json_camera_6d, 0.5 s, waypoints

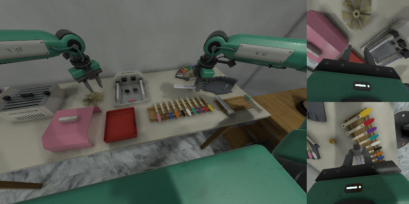R 231 -81 538, 0 66 75, -7 75 -66, 31. L -292 -74 519, 0 65 76, 64 -58 50, 40. Base. Head -12 49. Camera 481, 0 -66 -75
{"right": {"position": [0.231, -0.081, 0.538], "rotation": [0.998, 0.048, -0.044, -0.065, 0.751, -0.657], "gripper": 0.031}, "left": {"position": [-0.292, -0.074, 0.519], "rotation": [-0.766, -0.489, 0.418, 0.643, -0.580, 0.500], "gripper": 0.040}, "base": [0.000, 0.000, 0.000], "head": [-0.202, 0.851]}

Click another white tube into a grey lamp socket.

{"right": {"position": [0.103, -0.102, 0.555], "rotation": [0.879, -0.357, 0.315, 0.476, 0.665, -0.576], "gripper": 0.000}, "left": {"position": [-0.342, 0.004, 0.444], "rotation": [-0.991, -0.103, 0.084, 0.133, -0.747, 0.652], "gripper": 0.040}, "base": [0.000, 0.000, 0.001], "head": [-0.200, 0.851]}
